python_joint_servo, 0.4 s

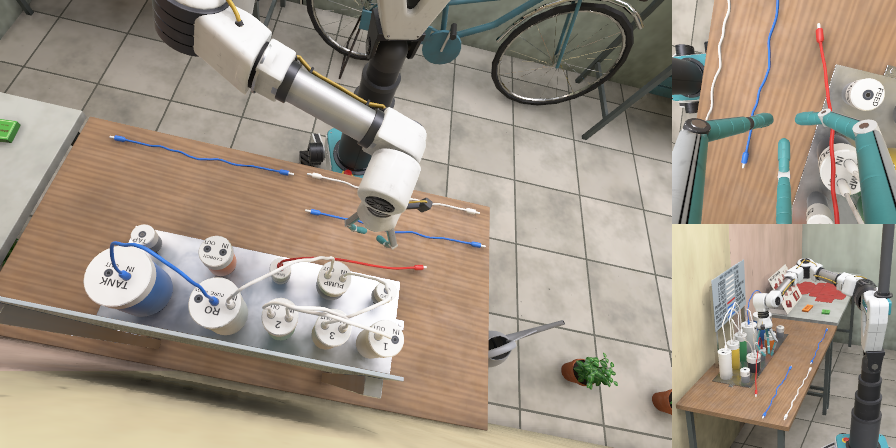R joints 103 44 -110 109 105 -70 94, 536 -138 164, -11 17 -98, 82 -54 -19, 30, tips 0 -21 199, 19 11 199, -18 10 200. Torso joints 369. Base. Camera 808 -358 909, -36 17 -92, 13 98 13
arm.servo_j([1.804, 0.761, -1.924, 1.903, 1.827, -1.228, 1.646])
arm.gripper.move(0.030)
arm.move_thumb(0.000, -0.021, 0.199)
arm.move_index(0.019, 0.011, 0.199)
arm.move_middle(-0.018, 0.010, 0.200)
torso.move(0.369)
base.move(0.000, 0.000, 0.000)

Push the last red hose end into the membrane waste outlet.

arm.servo_j([1.718, 0.711, -1.870, 1.830, 1.912, -1.086, 1.903])
arm.move_thumb(0.000, -0.020, 0.199)
